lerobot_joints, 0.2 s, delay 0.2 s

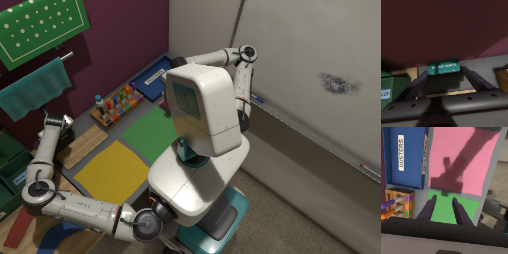R joints 115 64 -99 128 -80 90 -27, 378 -252 866, 14 0 -99, -99 0 -14, 51. L joints 102 30 -112 76 -98 58 51, 675 197 788, 47 0 -88, 0 -100 0, 117. Torso joints 207. Base. Camera -83 300 1799, 27 -46 -85, -78 -62 8
{"right_j1.pos": 115.3, "right_j2.pos": 64.0, "right_j3.pos": -99.0, "right_j4.pos": 127.7, "right_j5.pos": -80.3, "right_j6.pos": 90.4, "right_j7.pos": -27.1, "right_grip.pos": 40, "left_j1.pos": 101.5, "left_j2.pos": 29.8, "left_j3.pos": -112.1, "left_j4.pos": 75.5, "left_j5.pos": -97.8, "left_j6.pos": 57.7, "left_j7.pos": 51.0, "left_grip.pos": 91, "t1.pos": 206.5, "forward.pos": 0.0, "left.pos": 0.0, "turn_left.pos": 0.0}

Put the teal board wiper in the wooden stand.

{"right_j1.pos": 115.3, "right_j2.pos": 64.0, "right_j3.pos": -99.0, "right_j4.pos": 127.7, "right_j5.pos": -80.3, "right_j6.pos": 90.4, "right_j7.pos": -27.1, "right_grip.pos": 40, "left_j1.pos": 100.4, "left_j2.pos": 28.3, "left_j3.pos": -111.6, "left_j4.pos": 71.9, "left_j5.pos": -97.0, "left_j6.pos": 57.4, "left_j7.pos": 48.8, "left_grip.pos": 91, "t1.pos": 206.5, "forward.pos": 0.0, "left.pos": 0.0, "turn_left.pos": 0.0}
